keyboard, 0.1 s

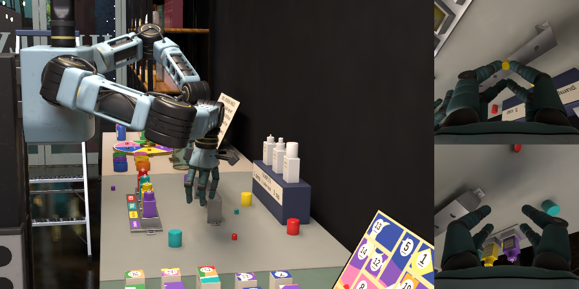R -35 424 1483, -9 100 3, -34 0 -94, 49, tips 18 -33 131, 19 32 131, -19 32 131, -19 -32 131. L -42 396 1699, 8 100 -5, 49 1 87, 8, tips 19 11 130, 19 -13 131, -19 -5 130, -19 6 130. Base. Camera 523, 0 19 98, 100 -2 0

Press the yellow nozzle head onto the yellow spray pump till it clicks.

R> d14 f10 s13 q9 L> a17 r3 s14 q1 x8
